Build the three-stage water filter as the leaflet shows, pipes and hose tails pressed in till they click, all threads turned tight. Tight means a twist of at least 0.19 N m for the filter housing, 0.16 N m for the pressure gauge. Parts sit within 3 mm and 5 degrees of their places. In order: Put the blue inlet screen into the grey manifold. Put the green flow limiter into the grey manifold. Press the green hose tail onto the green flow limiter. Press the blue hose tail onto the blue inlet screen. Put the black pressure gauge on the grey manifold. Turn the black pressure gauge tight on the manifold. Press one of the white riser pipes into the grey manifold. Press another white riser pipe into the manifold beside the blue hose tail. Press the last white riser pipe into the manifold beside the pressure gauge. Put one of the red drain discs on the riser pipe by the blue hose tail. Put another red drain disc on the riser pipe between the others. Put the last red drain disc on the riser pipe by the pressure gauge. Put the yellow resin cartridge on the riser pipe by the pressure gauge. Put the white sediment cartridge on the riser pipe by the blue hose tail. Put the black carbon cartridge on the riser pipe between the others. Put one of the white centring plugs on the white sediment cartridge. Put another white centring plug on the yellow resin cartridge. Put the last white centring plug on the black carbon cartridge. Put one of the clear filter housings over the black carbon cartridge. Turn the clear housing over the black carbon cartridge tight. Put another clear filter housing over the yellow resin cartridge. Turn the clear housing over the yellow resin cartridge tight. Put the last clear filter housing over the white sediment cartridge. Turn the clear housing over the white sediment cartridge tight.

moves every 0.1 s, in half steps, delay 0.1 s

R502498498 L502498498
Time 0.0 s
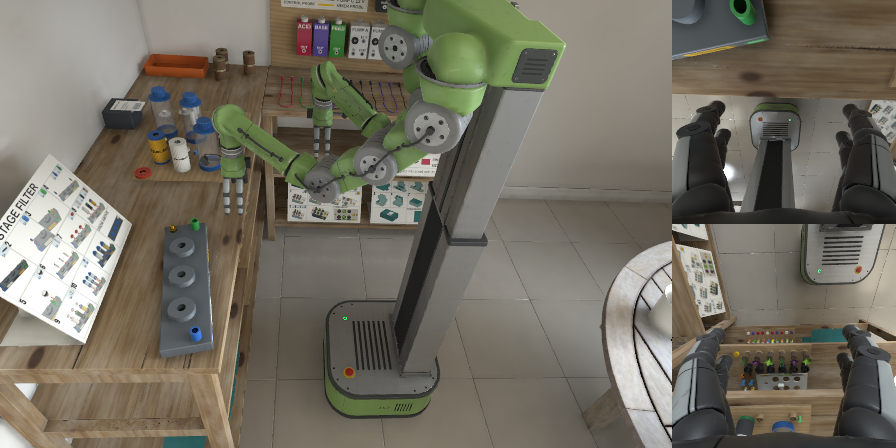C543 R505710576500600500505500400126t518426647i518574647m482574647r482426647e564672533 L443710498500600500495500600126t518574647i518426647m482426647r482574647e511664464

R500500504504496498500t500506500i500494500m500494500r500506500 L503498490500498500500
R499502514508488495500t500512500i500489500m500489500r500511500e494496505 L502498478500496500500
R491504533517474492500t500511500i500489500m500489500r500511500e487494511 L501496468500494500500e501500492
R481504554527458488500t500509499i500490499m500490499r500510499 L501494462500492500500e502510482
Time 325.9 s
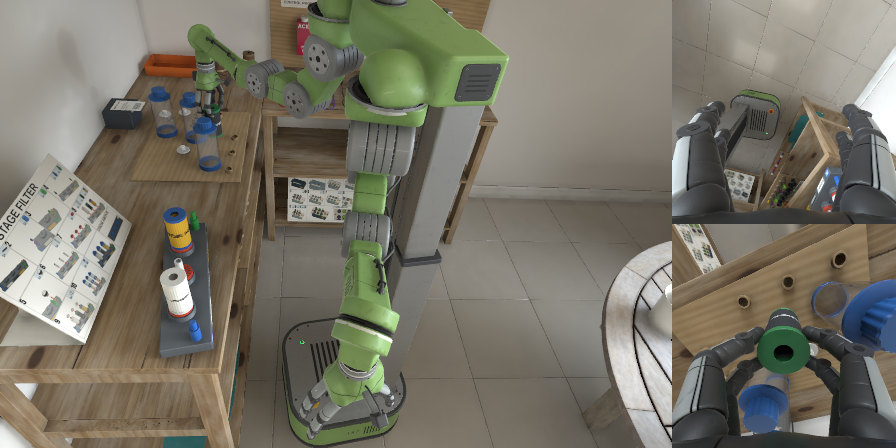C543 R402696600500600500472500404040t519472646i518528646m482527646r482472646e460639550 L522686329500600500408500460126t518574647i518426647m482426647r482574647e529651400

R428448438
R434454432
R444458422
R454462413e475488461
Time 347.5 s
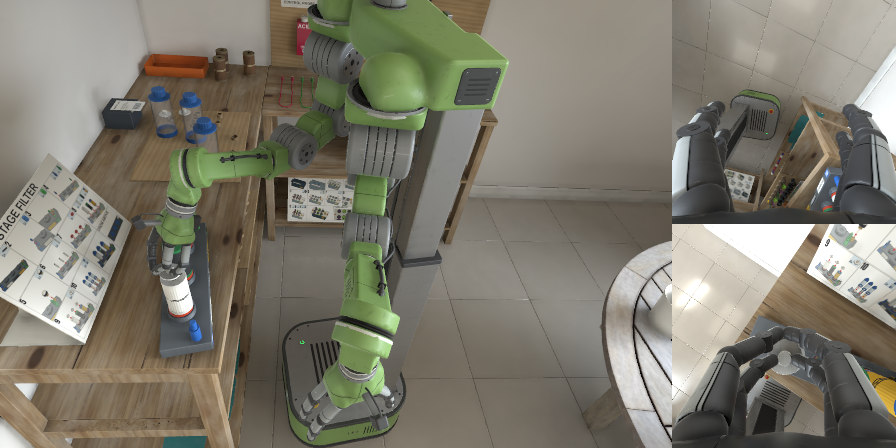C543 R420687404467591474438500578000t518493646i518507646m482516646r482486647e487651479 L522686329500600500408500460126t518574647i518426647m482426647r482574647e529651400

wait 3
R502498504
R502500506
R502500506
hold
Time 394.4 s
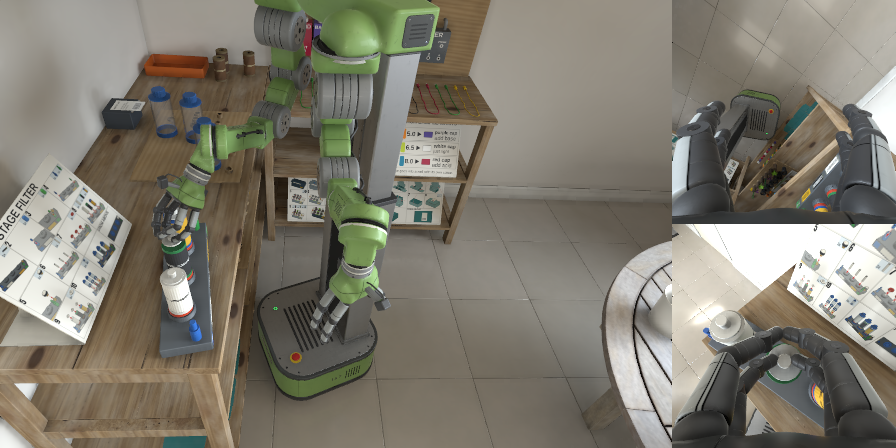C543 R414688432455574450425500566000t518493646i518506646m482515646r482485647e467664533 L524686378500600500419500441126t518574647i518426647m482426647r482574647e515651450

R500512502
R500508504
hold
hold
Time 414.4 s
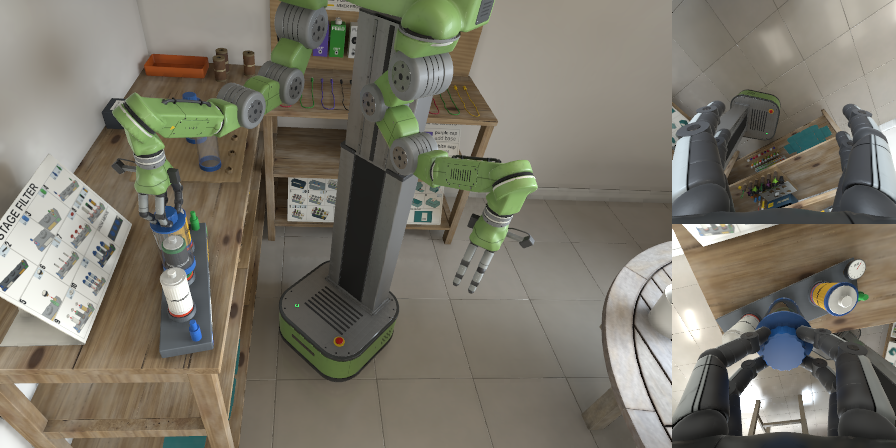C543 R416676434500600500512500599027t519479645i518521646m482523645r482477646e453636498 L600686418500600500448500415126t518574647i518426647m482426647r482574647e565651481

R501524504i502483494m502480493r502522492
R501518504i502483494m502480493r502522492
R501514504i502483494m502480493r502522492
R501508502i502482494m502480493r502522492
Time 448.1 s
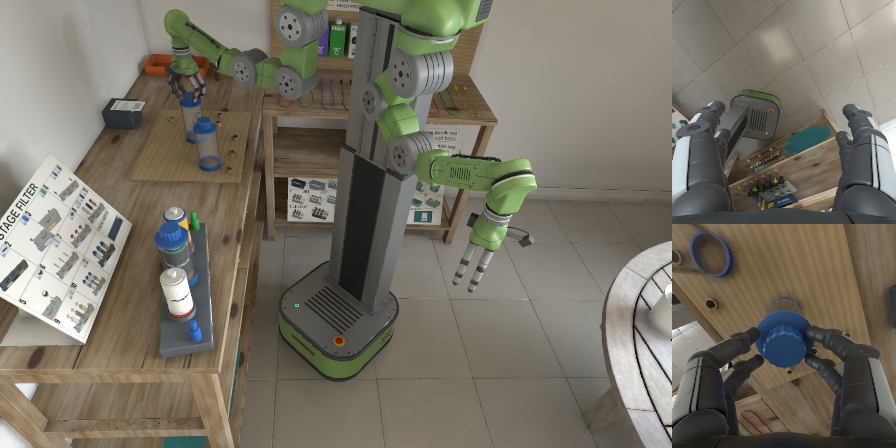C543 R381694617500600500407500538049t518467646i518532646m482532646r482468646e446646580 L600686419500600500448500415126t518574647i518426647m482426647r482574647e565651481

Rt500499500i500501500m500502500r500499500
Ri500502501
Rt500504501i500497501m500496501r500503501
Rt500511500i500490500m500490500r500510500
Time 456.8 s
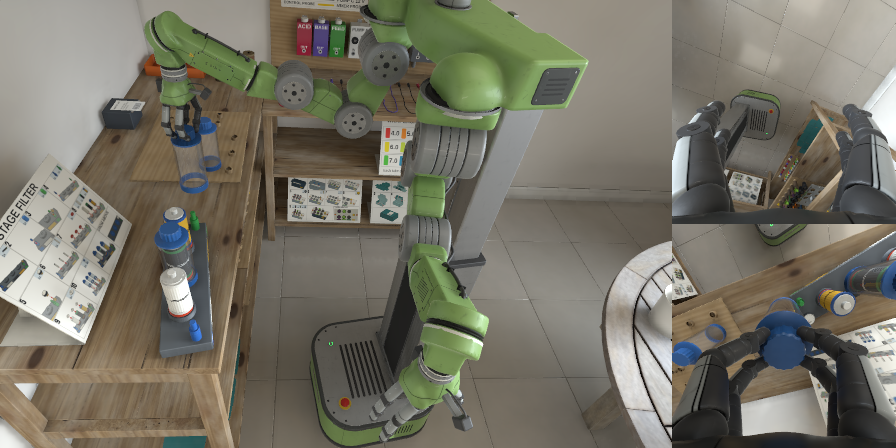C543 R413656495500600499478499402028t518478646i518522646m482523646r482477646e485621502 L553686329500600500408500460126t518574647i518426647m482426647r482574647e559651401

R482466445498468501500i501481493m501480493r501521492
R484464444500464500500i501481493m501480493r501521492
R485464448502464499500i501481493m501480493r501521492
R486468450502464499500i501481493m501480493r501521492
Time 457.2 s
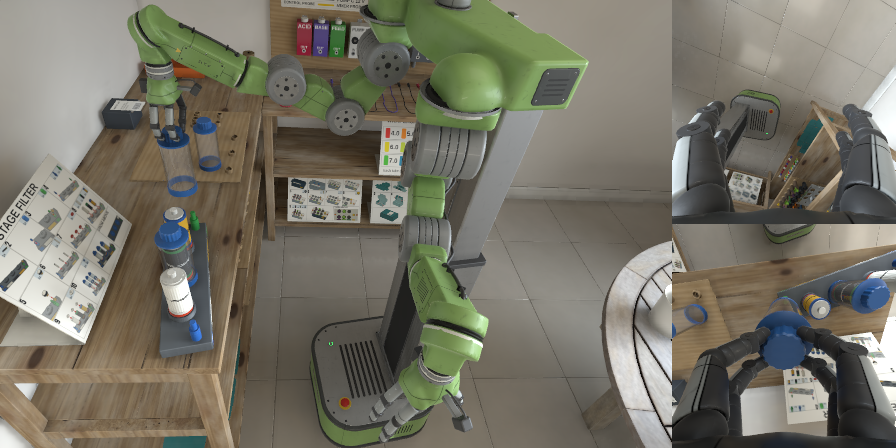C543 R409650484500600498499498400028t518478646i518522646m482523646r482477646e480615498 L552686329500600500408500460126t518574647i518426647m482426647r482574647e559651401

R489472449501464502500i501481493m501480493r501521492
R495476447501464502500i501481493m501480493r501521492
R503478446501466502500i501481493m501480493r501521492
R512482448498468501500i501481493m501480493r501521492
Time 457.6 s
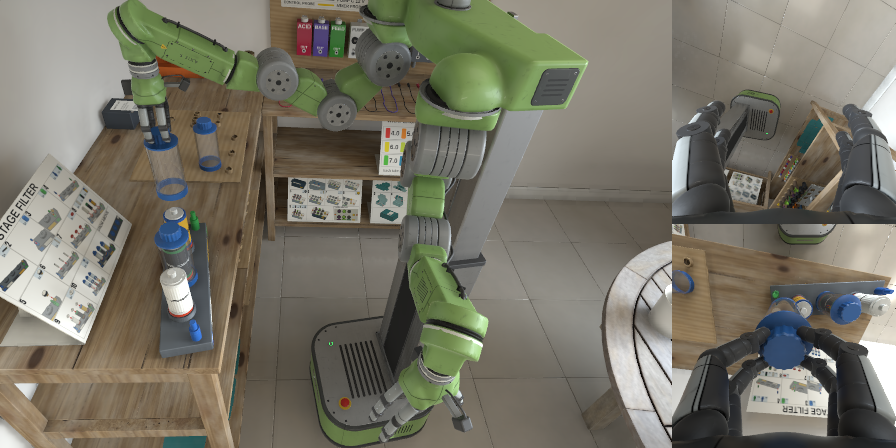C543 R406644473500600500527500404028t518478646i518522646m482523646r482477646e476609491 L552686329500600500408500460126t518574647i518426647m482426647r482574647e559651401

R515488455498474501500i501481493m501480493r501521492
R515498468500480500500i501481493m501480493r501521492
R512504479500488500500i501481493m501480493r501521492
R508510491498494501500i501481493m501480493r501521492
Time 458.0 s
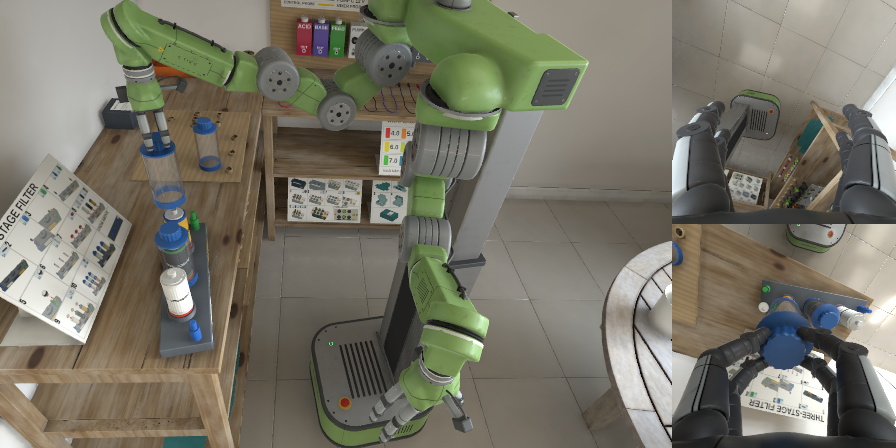C543 R409643462500600500547500412028t518478646i518522646m482523646r482477646e477608486 L553686329500600500408500460126t518574647i518426647m482426647r482574647e559651401

R504510499i501481493m501480493r501521492
R503508501i501481493m501480493r501521492
R503504503i501481493m501480493r501521492
Ri501481493m501480493r501521492
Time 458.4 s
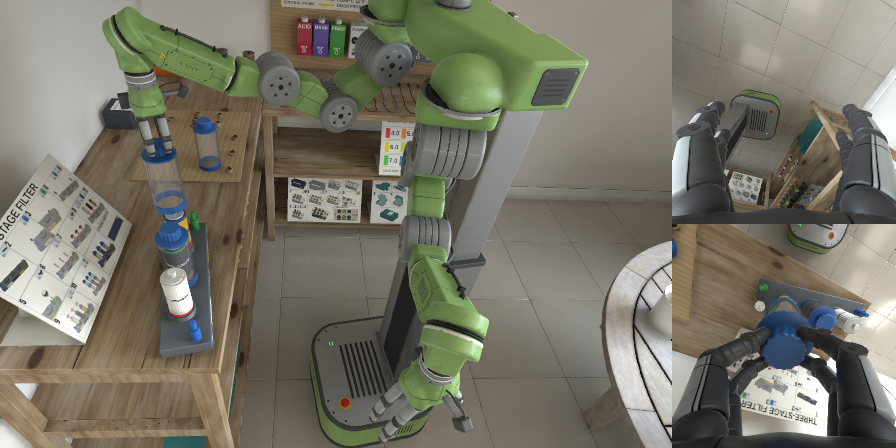C543 R409645461500600499548499412028t518478646i518522646m482523646r482477646e477610485 L552686329500600500408500460126t518574647i518426647m482426647r482574647e559651401

R503498503i501481493m501480493r501521492
R503500501i501481493m501480493r501521492
Ri501481493m501480493r501521492
Ri501481493m501480493r501521492
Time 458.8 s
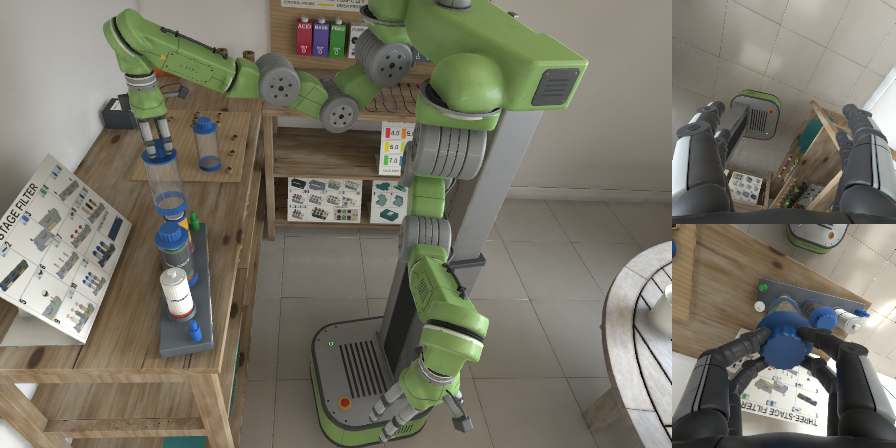C543 R409646461500600499548499412028t518478646i518522646m482523646r482477646e477611486 L553686329500600500408500460126t518574647i518426647m482426647r482574647e559651401

Ri501481493m501480493r501521492
Ri501481493m501480493r501521492
Ri501481493m501480493r501521492
Ri501481493m501480493r501521492
R505498503i501481493m501480493r501521492
R505504503503500501500i501481493m501480493r501521492
R505512503i501481493m501480493r501521492
R505516503i501481492m501480492r501521492
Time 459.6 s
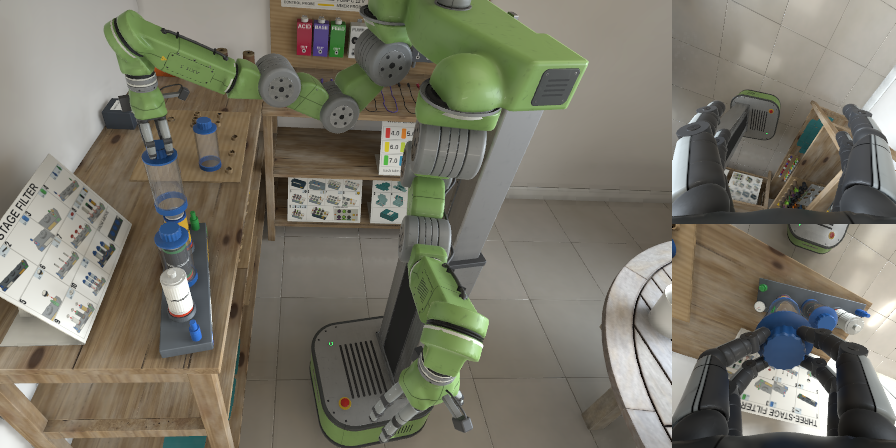C543 R409646461500600500548500412028t518478646i518522646m482523646r482477646e477612485 L553686329500600500408500460126t518574647i518426647m482426647r482574647e559651401

R503518503i501481492m501480492r501521492
R503522503
R503530503i501481493m501480493r501522492e503518501
R503544503e505522503
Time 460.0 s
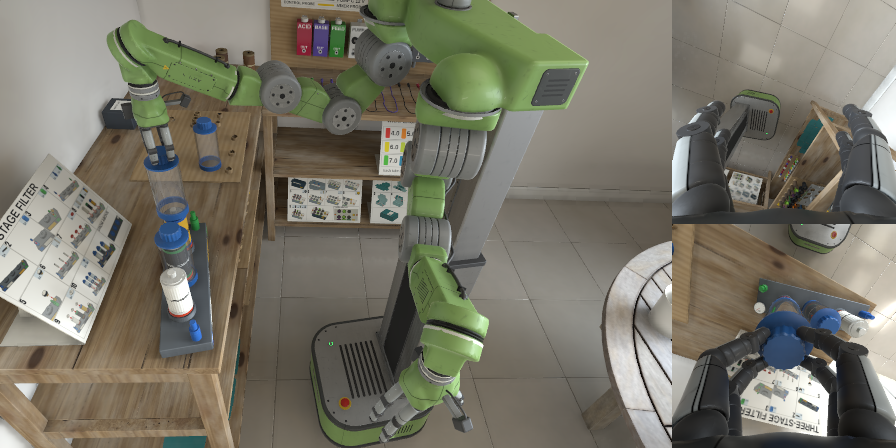C543 R409652461500600500548500412028t518478646i518522645m482522646r482477646e478617485 L553686329500600500408500460126t518574647i518426647m482426647r482574647e559651401

R503556503e504534501
R503566503
R503570501e505544503
R503568501
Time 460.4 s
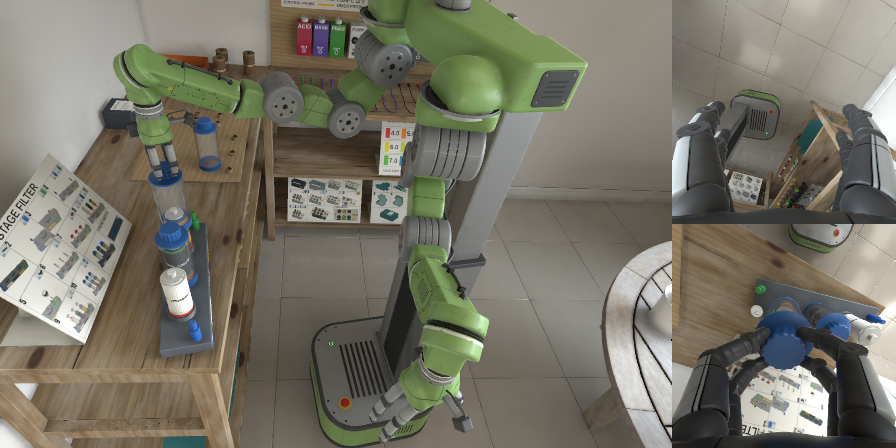C543 R409665461500600500548500412028t518478646i518522645m482522646r482477646e479625486 L553686329500600500408500460126t518574647i518426647m482426647r482574647e559651401

R503562503
R503550503
R503538501
R503526501
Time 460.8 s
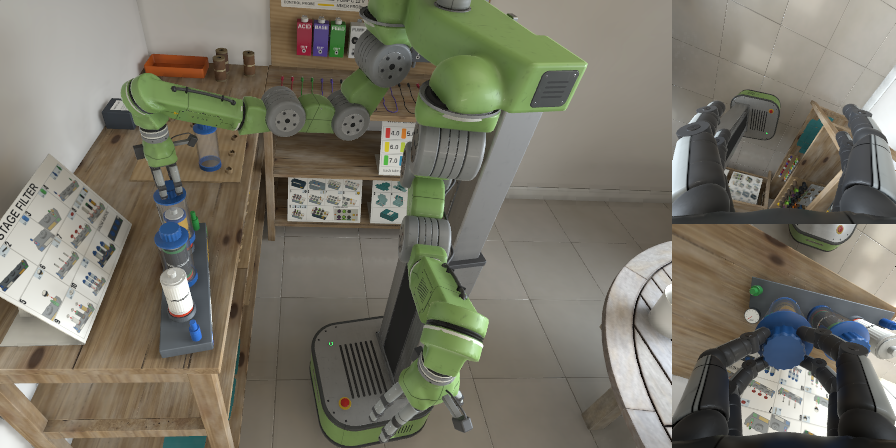C543 R409677461500600500548500412028t518478646i518522645m482522646r482477646e480632486 L552686329500600500408500460126t518574647i518426647m482426647r482574647e559651401

R503518501
R503514503
R503510503
R503506501
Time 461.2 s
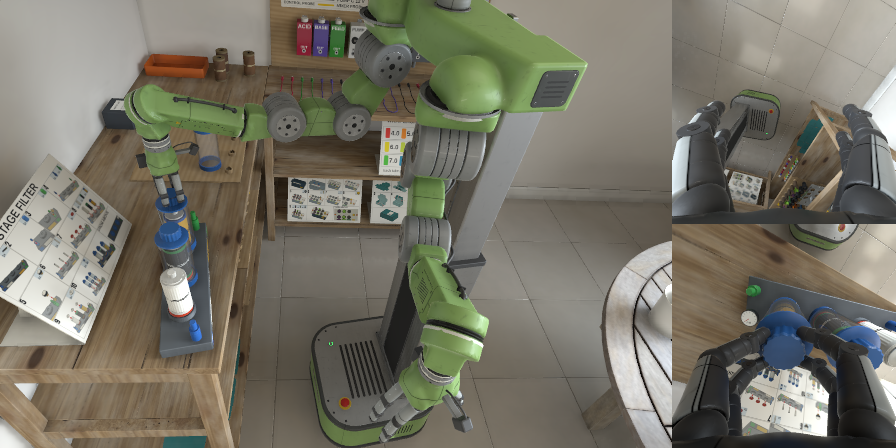C543 R409683461500600500548500412028t518478646i518522645m482522646r482477646e481635487 L553686329500600500408500460126t518574647i518426647m482426647r482574647e559651401

R503504501
hold
hold
R504500505
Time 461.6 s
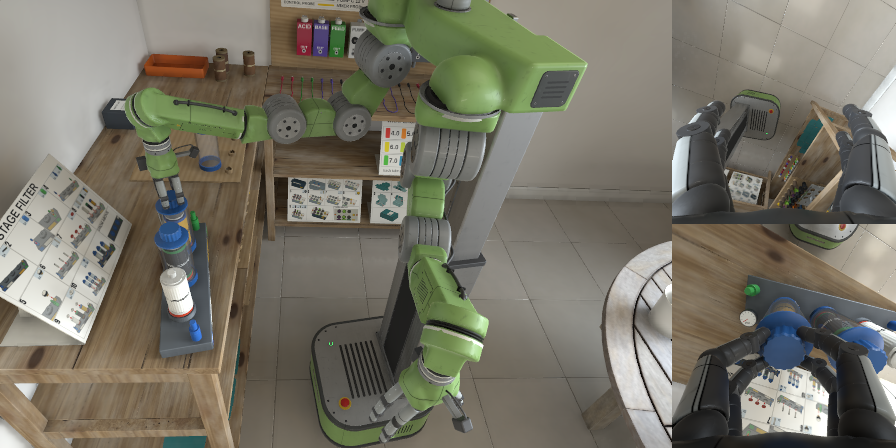C543 R409684461500600500548501412028t518478646i518522645m482523646r482477646e481636486 L553686329500600500408500460126t518574647i518426647m482426647r482574647e559651401

hold
R504500505500504500500t500515495i501477491m501476490r501526489
R504500505500522500500t500521491i501468485m501467484r501535483
R504500505500546500500t500522491i501467484m501465483r501536482
R504500505500572500500i501467484m501465483r501536482
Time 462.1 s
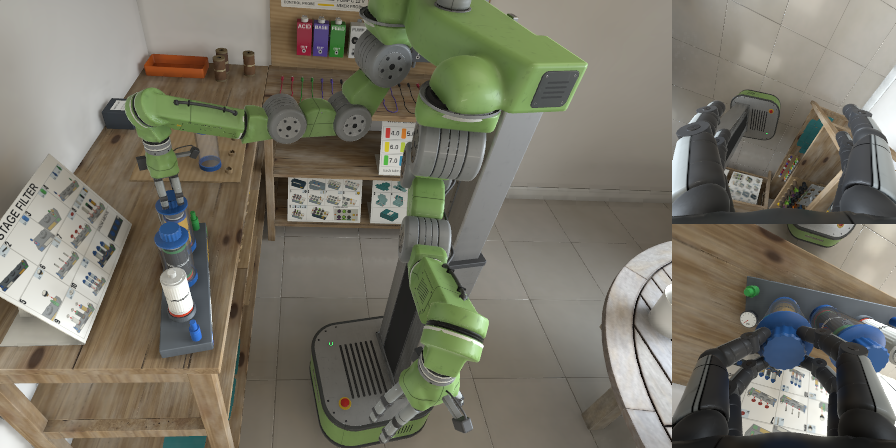C543 R409684461500600500542501409027t518479646i518522645m482522646r482478646e481636487 L553686329500600500408500460126t518574647i518426647m482426647r482574647e559651401

R506500504500590500500t500522491i501467484m501465483r501535482
R505500503500598500500i501466483m501465483r501535482
R505500503499600498500
R506498504499600498500e498490501 Le500498500
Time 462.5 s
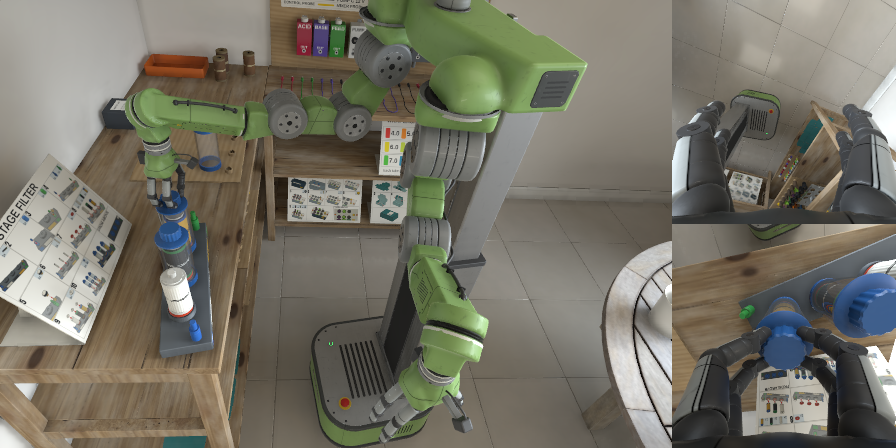C543 R409684461500600501472500404026t519479645i518522645m482522646r482478646e482631487 L552686329500600500408500460126t518574647i518426647m482426647r482574647e559651401

R506498504500600500500e497500499
R505498503500600500500e497504499 Le500498500
R505498503500600500500
R505498503500600500500e497500499 Le500498500
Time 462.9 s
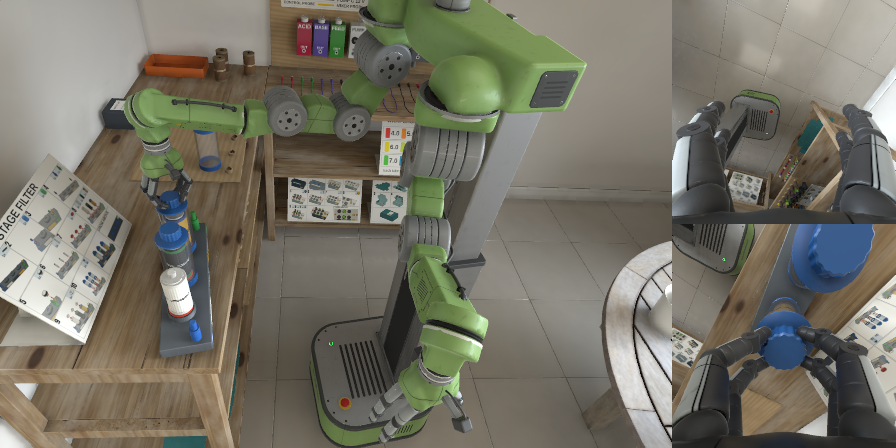C543 R409684460500600500419500441026t519479645i518522645m482522646r482478646e482631487 L552686329500600500408500460126t518574647i518426647m482426647r482574647e559651401

R505498503500600500500
R505498503500600500500e496504499 Le500498500
R505498503500600500500t499521491i501466483m501465483r501535482
R505498503500600500500i501466483m501465483r501535482e496502499
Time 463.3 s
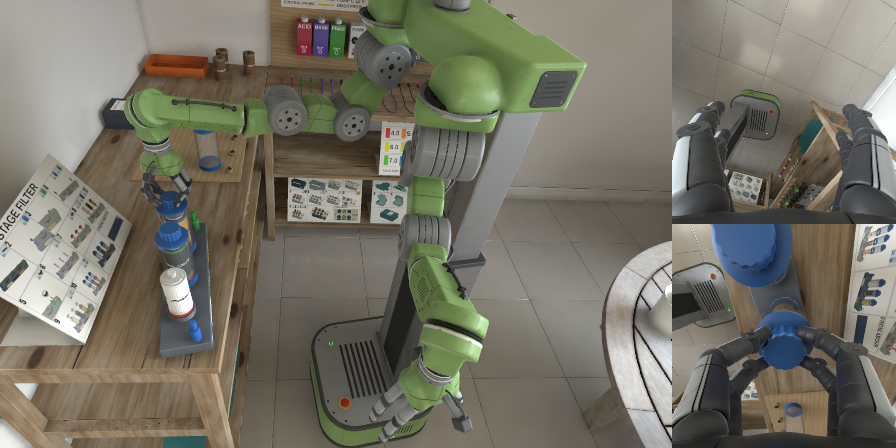C543 R409685460500600500402500521026t519479645i518522645m482522646r482478646e482631487 L552686329500600500408500460126t518574647i518426647m482426647r482574647e559650401

R503498503500600500500i501466483m501465483r501535482
R503498503500600500500i501466483m501465483r501535482e497502499 Le499498498
R505498503500598500500i501466483m501465483r501535482 Le499504498
R503498503500582500500i501466483m501465483r501535482e498496501
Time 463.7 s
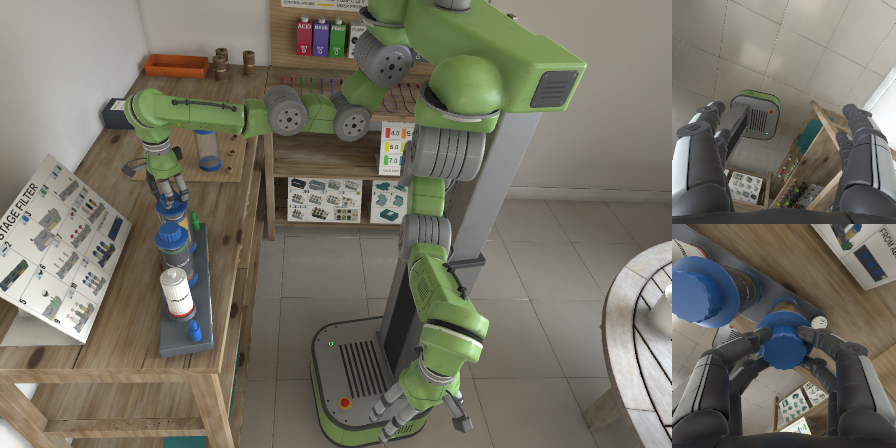C543 R409685460500600500435500576026t519479645i518522645m482522646r482478646e481631487 L553686329500600500408500460126t518574647i518426647m482426647r482574647e559650401

R505498503500560500500i501466483m501465483r501535482e497506499 Le499500498
R505498503500534500500i501466483m501465483r501535482
Ri501466483m501465483r501535482
Ri501466483m501465483r501535482
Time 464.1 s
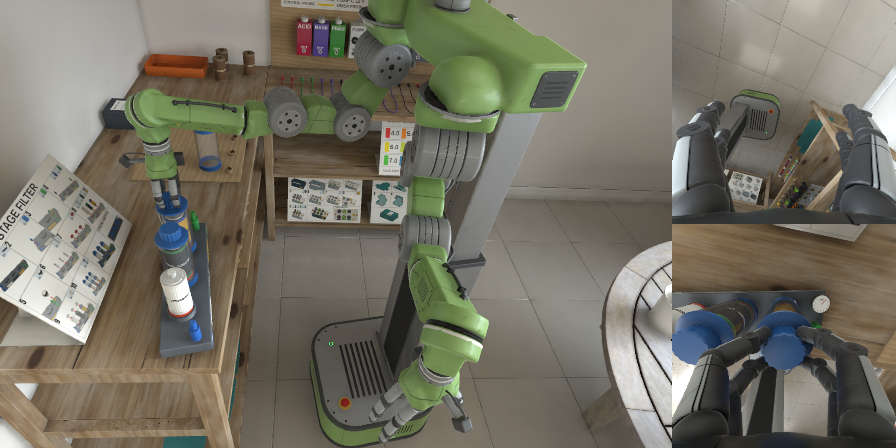C543 R409685460500600500476500597026t519479645i518522645m482522646r482478646e482631487 L552686329500600500408500460126t518574647i518426647m482426647r482574647e559651401

Ri501466483m501465483r501535482
Rt499516494i501474489m501473489r501527488
Rt500506498i500490497m500490497r500510497
Rt500499500i500501500m500501500r500499500
Rt500499500m500501500r500499500
Rt500499500i500501500m500501500r500499500
Rt500498500i500501500m500501500r500499500
Rt500497500i500502500m500502500r500498500
Ri500502500m500502500r500498500
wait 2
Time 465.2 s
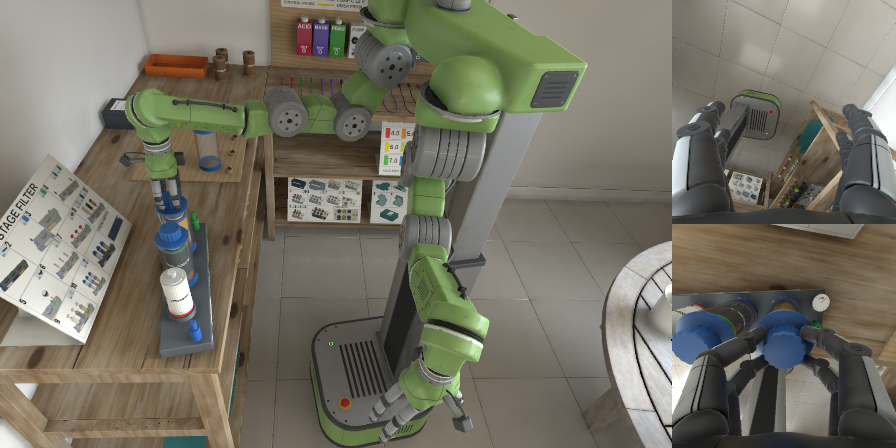C543 R409685461500600500476500597036t519474646i518526646m482526646r482474646e482631487 L553686329500600500408500460126t518574647i518426647m482426647r482574647e559651401

R501500504500496500500t500499500i500502500m500502500r500498500
R501500504500476500500t500498500m500502500r500497500
R503498501500450500500t499497500i500503500m500502500
R503498501500424500500m500502500
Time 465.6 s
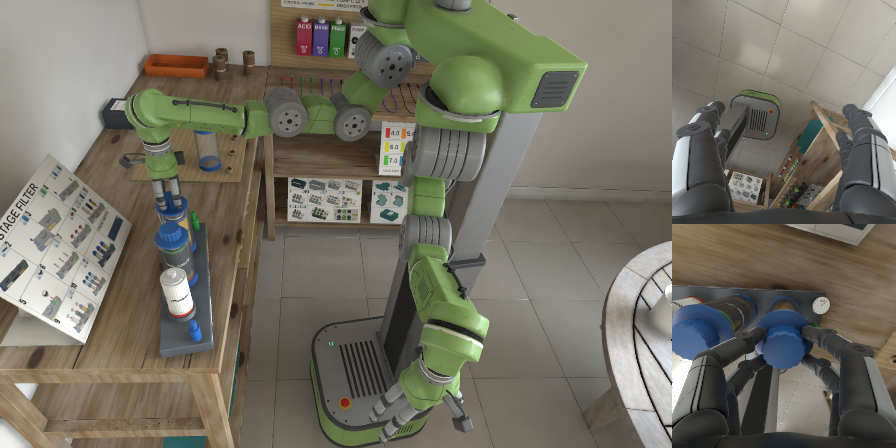C543 R409685461500600500464500593040t519473646i518528646m482528646r482472646e481632487 L553686329500600500408500460126t518574647i518426647m482426647r482574647e559651401

R503498501498406501500
R503498501498398501500t500499501i500501501e493522498 Le500498500
R503500503500396500500
R501498502500394500500
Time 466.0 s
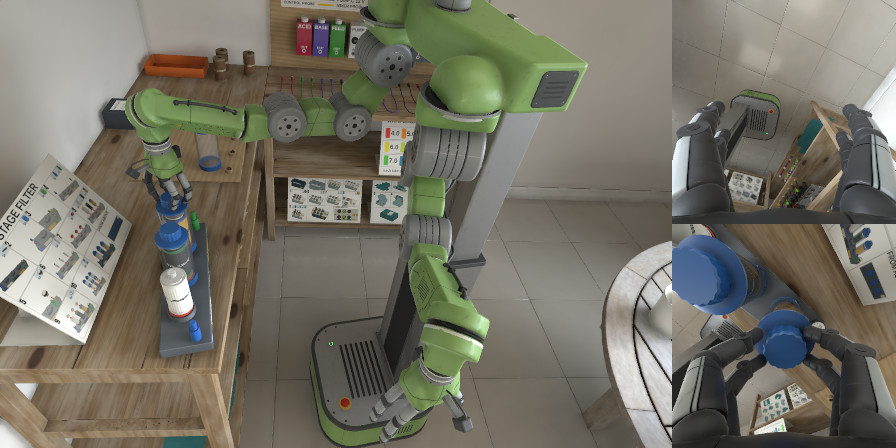C543 R409685461500600500412500547044t518470646i518530646m482530646r482471646e481635487 L553686329500600500408500460126t518574647i518426647m482426647r482574647e559650401

R501498502500396500500
R503498501500396500500
R503500501500396500500e493520498 Le500498500
R503498501500396500500
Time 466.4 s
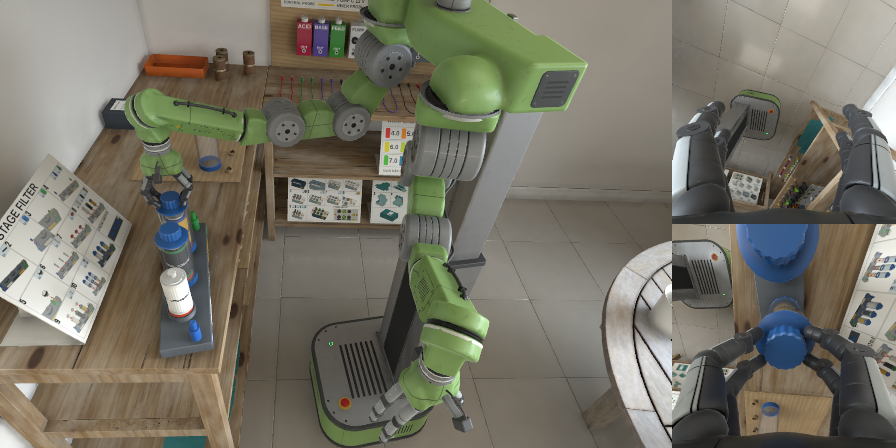C543 R409685460500600500405500469044t518470647i518530647m482530646r482471646e480638486 L553686329500600500408500460126t518574647i518426647m482426647r482574647e559650401

R503498503500396500500e496506499 Le499508496
R503500503500396500500
R503500503500394500500
R501498502500394500500
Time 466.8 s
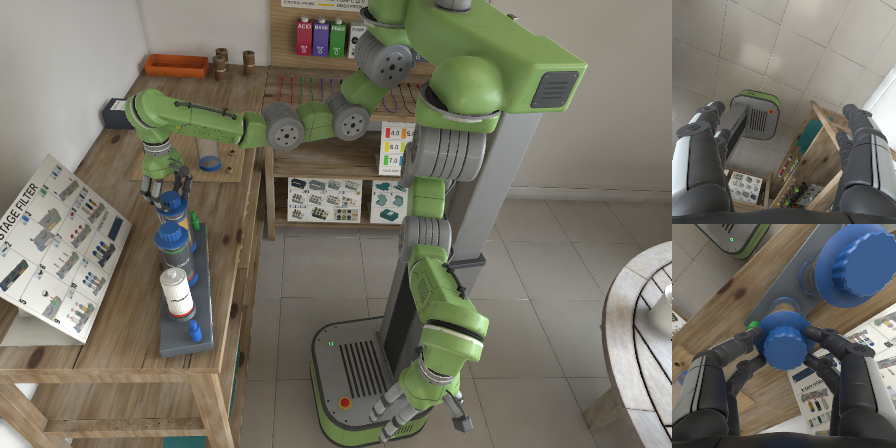C543 R409685461500600500464500407044t518470647i518530647m482530646r482471646e480642486 L553686329500600500408500460126t518574647i518426647m482426647r482574647e559651401

R501498502500396500500
R503498501500396500500
R503498503500396500500
R503498503500396500500e499500498
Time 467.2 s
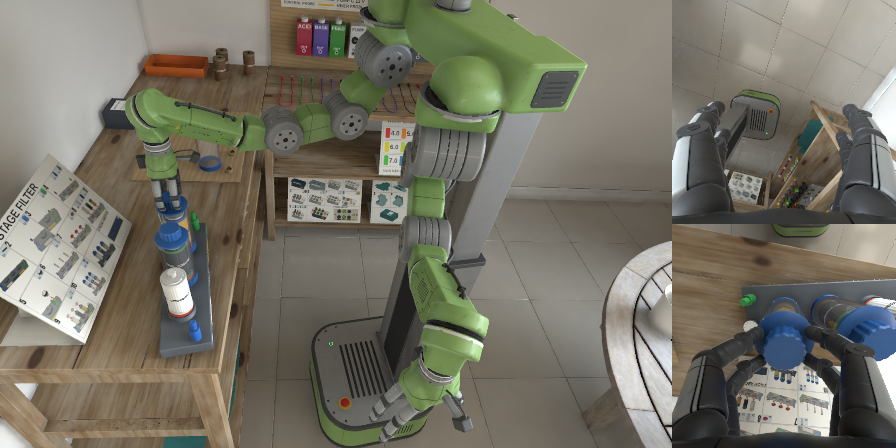C543 R409685461500600500542500409044t518470647i518530647m482530646r482471646e479645486 L553686329500600500408500460126t518574647i518426647m482426647r482574647e559651401

R503498501500396500500
R503500501500394500500
R503500503500396500500e496504501
R501498504500396500500e498496501
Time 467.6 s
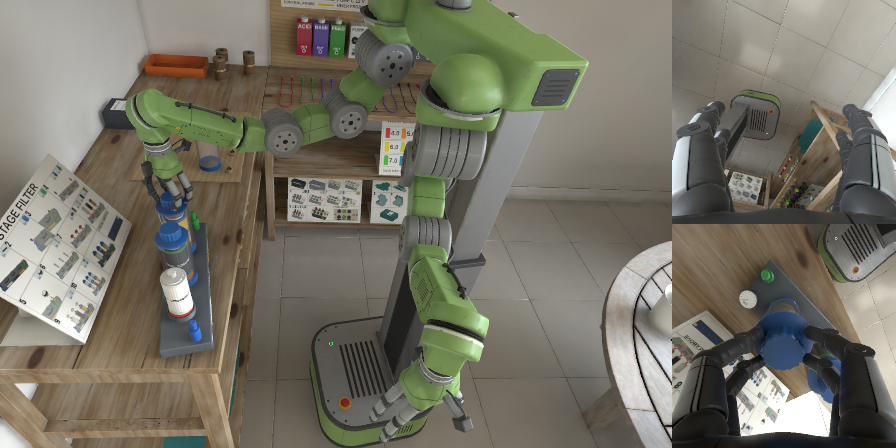C543 R409685461500600500594500466044t518470647i518530647m482530646r482471646e479645486 L553686329500600500408500460126t518574647i518426647m482426647r482574647e559651401

R503498503500396500500
R503498501500396500500e500498500 Le500502500
R503498501500398500500t500502500i500498500m500498501r500501501
R503498501498414501500t500505499i500492498m500493499r500506499
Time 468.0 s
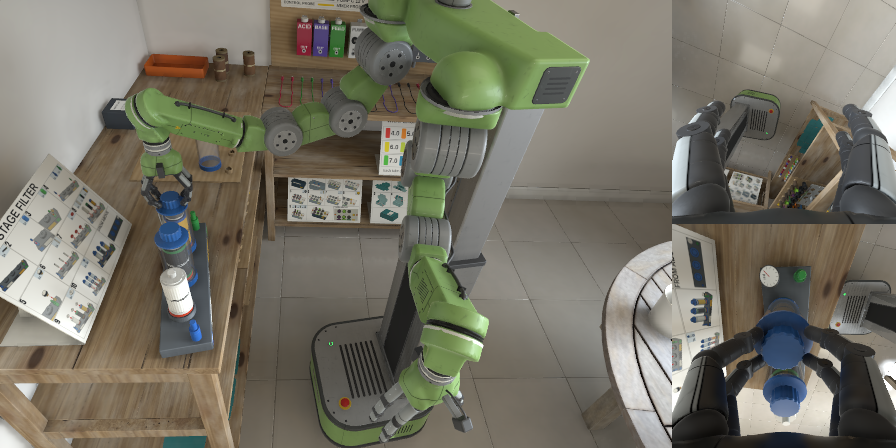C543 R409684461500600500594500534044t518470647i518530647m482530646r482471646e479645486 L553686329500600500408500460126t518574647i518426647m482426647r482574647e559651401

R503500503498436501500t500501500i500498500m500498500r500501500
R501500504500466500500
hold
hold
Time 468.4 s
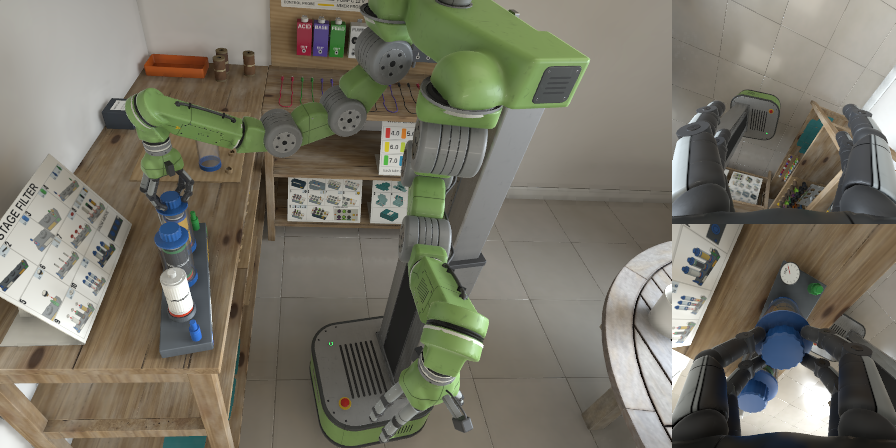C543 R409685461500600500574500567040t518472647i518527647m482527646r482472646e478646486 L553686329500600500408500460126t518574647i518426647m482426647r482574647e559651401

Rt500503500i500497500m500497500r500502500
Rt500505500i500495500m500495500r500504500
Rt500505500i500495500
Rt500501500i500496500m500496500r500504500
Rt500506498i500492497m500493498r500507498
Rt500517494i500477491m500478492r500522493
Rt500521492i500472488m500473488r500527489
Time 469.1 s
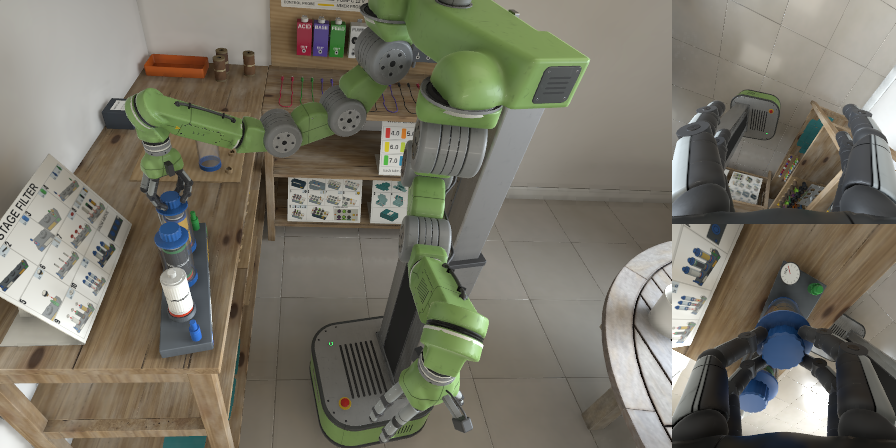C543 R409685461500600500574500567033t518475647i518523647m482523647r482475646e478646486 L553686329500600500408500460126t518574647i518426647m482426647r482574647e559651401

Rm500475489
R503496503501504502500t500521492i500471487m500472488r500529488
R503496503501524502500t499523490i500467484m500469485r500532485
R503496501500548500500t499522491i500469486m500471487r500530487
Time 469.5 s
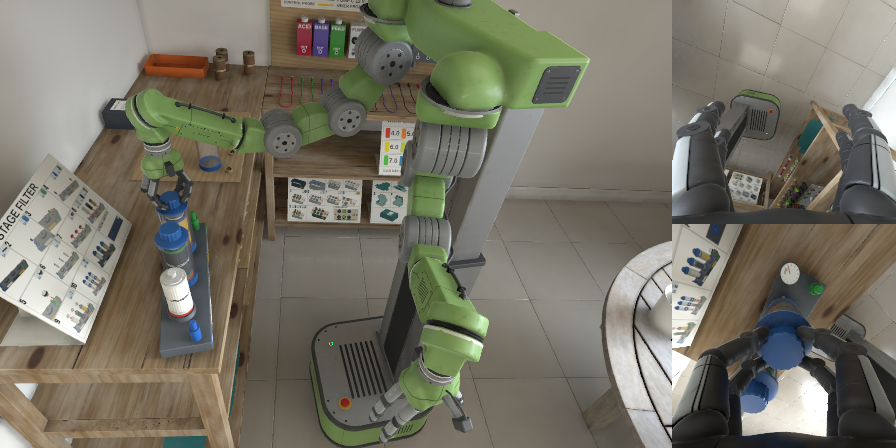C543 R409685461499600500576500565028t519477646i518521646m482520646r482477646e479646486 L552686329500600500408500460126t518574647i518426647m482426647r482574647e559651401

R503496503498574501500t499518493i500475489m500477490r500524490
R503496503500596500500i500473489m500475490r500526490
R503496503500604500500i500474489
R503496503500604500500t499521491i500470486m500472487r500529487
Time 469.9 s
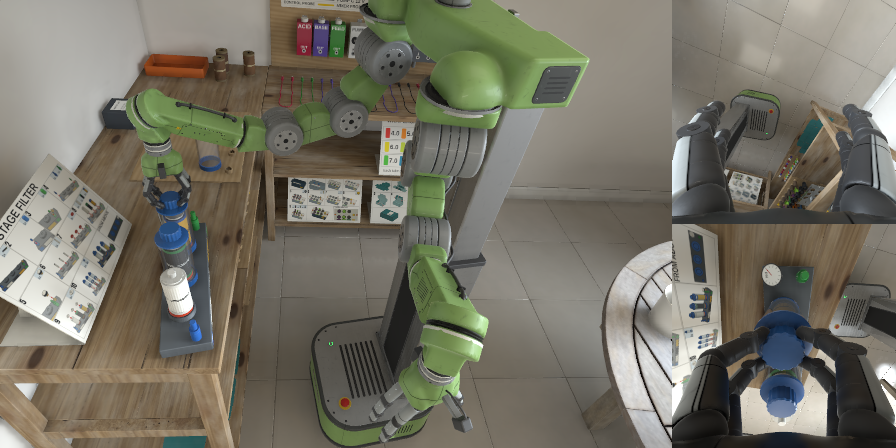C543 R409685461500600500598500519028t519477646i518521646m482520646r482477646e479644486 L552686329500600500408500460126t518574647i518426647m482426647r482574647e559651401

R503496503500604500500t499524490i500467484m500469485r500533485
R503496503500604500500t499525489i500466483m500467484r500534484
R503496503500606500500
R504496505500606500500t499524489m500468484
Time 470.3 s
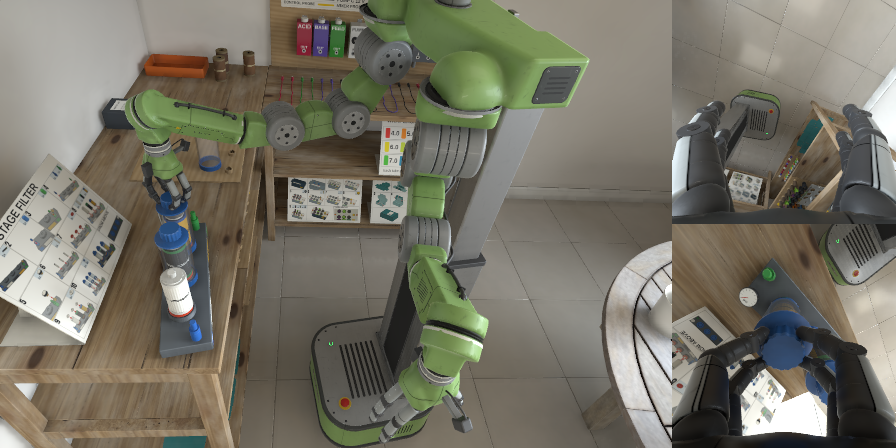C543 R409685460500600500583500444028t519478646i518521646m482520646r482477646e480640486 L552686329500600500408500460126t518574647i518426647m482426647r482574647e559651401

R504496505500604500500r500533484
R504496505500604500500
R504496505502604499500
R504496505502604499500
